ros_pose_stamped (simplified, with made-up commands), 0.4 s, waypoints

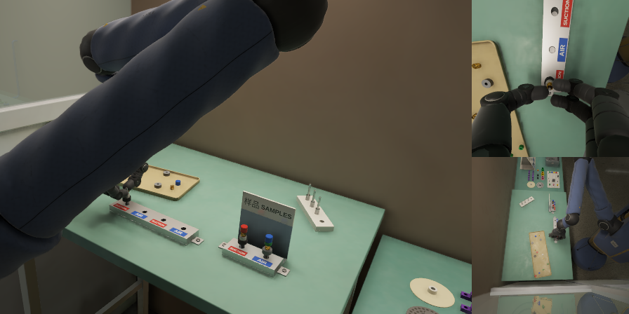R 465 -485 49, 1 0 -100, -69 72 0, 4, tips 0 -14 158, 15 12 160, -15 11 160. Base. Camera -394 -479 501, 88 -30 -37, -28 -95 9
pose: {position: {x: 0.4651, y: -0.4847, z: 0.0494}, orientation: {x: -0.373, y: 0.928, z: -0.001, w: 0.003}}
gripper: {position: 0.0036}
thumb: {thumb_x: 0.0000, thumb_y: -0.0143, thumb_z: 0.1584}
index: {index_x: 0.0152, index_y: 0.0121, index_z: 0.1600}
middle: {middle_x: -0.0152, middle_y: 0.0114, middle_z: 0.1595}
base: {forward: 0.0000, left: 0.0000, turn_left: 0.000}

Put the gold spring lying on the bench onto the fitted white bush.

pose: {position: {x: 0.4669, y: -0.4851, z: 0.0646}, orientation: {x: -0.373, y: 0.928, z: -0.001, w: 0.004}}
gripper: {position: 0.0120}
thumb: {thumb_x: 0.0000, thumb_y: -0.0194, thumb_z: 0.1584}
index: {index_x: 0.0152, index_y: 0.0171, index_z: 0.1602}
middle: {middle_x: -0.0152, middle_y: 0.0163, middle_z: 0.1595}
